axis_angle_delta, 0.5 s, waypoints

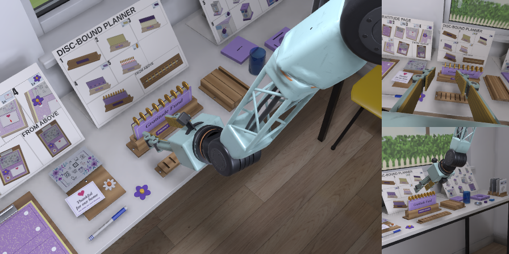R 982 310 220, 82 -2 -57, -3 -100 0, 70. Camera 374 698 1186, 46 -37 -80, -69 -72 -6

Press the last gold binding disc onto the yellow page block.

done
